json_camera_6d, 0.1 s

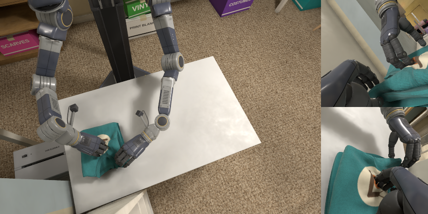R -301 163 832, -27 35 90, 95 28 17, 70, tips 15 4 124, 21 89 125, 4 89 125, -12 90 122, -27 88 109. L -172 220 820, -55 69 46, 49 -17 85, 25, tips 15 -27 124, 21 -67 125, 4 -68 125, -12 -67 121, -27 -70 109. Base. Camera 922, 4 -38 -92
{"right": {"position": [-0.301, 0.163, 0.832], "rotation": [0.186, -0.895, 0.405, 0.946, 0.275, 0.174], "gripper": 0.070, "thumb": [0.015, 0.004, 0.124], "index": [0.021, 0.089, 0.125], "middle": [0.004, 0.089, 0.125], "ring": [-0.012, 0.090, 0.122], "little": [-0.027, 0.088, 0.109]}, "left": {"position": [-0.172, 0.220, 0.820], "rotation": [-0.670, -0.699, 0.249, 0.493, -0.169, 0.853], "gripper": 0.025, "thumb": [0.015, -0.027, 0.124], "index": [0.021, -0.067, 0.125], "middle": [0.004, -0.068, 0.125], "ring": [-0.012, -0.067, 0.121], "little": [-0.027, -0.070, 0.109]}, "base": [0.000, 0.000, 0.000]}

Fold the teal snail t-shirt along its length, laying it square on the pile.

{"right": {"position": [-0.301, 0.163, 0.833], "rotation": [0.186, -0.896, 0.404, 0.945, 0.275, 0.174], "gripper": 0.070, "thumb": [0.015, 0.005, 0.124], "index": [0.021, 0.089, 0.125], "middle": [0.004, 0.089, 0.125], "ring": [-0.012, 0.089, 0.122], "little": [-0.028, 0.091, 0.108]}, "left": {"position": [-0.170, 0.227, 0.818], "rotation": [-0.690, -0.683, 0.241, 0.480, -0.183, 0.858], "gripper": 0.025, "thumb": [0.014, -0.027, 0.124], "index": [0.021, -0.066, 0.125], "middle": [0.004, -0.068, 0.125], "ring": [-0.012, -0.067, 0.121], "little": [-0.027, -0.070, 0.109]}, "base": [0.000, 0.000, 0.000]}
